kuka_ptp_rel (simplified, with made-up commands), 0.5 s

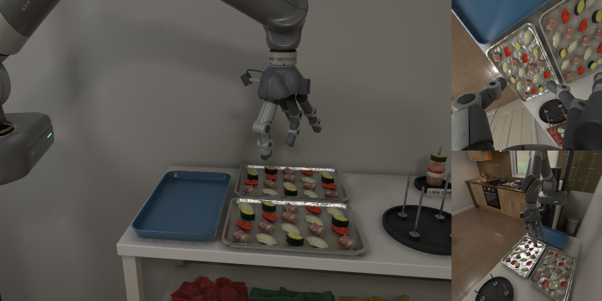R joints 20 41 26 79 -40 75 -54, 698 -40 205, 0 0 -100, 75 66 0, 79, tips 0 -52 176, 30 125 157, 0 50 178, -30 124 157. Torso joints 850. Base. Camera 455 -827 491, 14 93 -35, 99 -15 -1

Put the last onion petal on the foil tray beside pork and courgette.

PTP_REL {A1 -0.14, A2 -0.15, A3 0.00, A4 0.14, A5 0.03, A6 -0.03, A7 0.16}
GRIP(79.0)
